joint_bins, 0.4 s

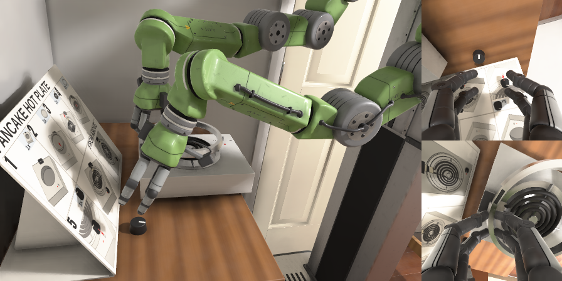R joints -20 35 41 18 141 116 -41, 625 -3 970, 0 0 -100, -93 -38 0, 4, tips 19 -11 145, 18 9 146, -18 9 146, -18 -11 146. L joints -1 14 29 67 146 103 43, 671 195 960, 43 2 -90, 25 96 14, 50, tips 19 33 146, 18 -33 146, -18 -33 146, -18 33 146. Torso joints 792. Base. Camera 683 671 1315, -26 -86 -44, -97 24 10

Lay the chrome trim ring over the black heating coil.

120 125 130 127 130 124 107 0 128 128 128 128 128 128 128 128 128 128 128 128 128 128 128 128 128 128 128 101 128 128 128 128 128 128 128 128 128 128 128 128 128 128 128 128
